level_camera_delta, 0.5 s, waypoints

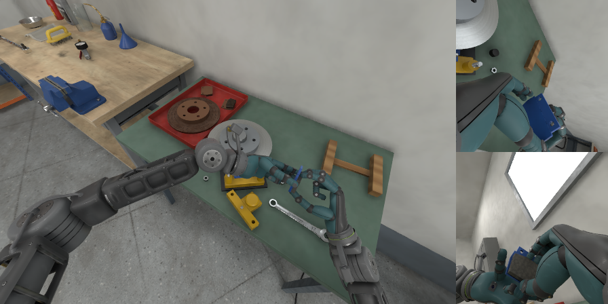R 182 421 221, -82 -3 58, 43 -71 56, 35, tips 15 21 124, 23 71 125, 6 71 125, -10 43 56. L 168 416 235, 85 -1 -53, -39 -69 -61, 96, tips 15 9 124, 24 -103 125, 6 -104 125, -10 -40 66. Base. Camera 623, 0 79 61, 100 0 0

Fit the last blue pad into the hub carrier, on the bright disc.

R500499500500500500486t503526492i499487497m500489497r500500500 L500500500500500500483t500490501i500510500m500510500r500500499 B500500500
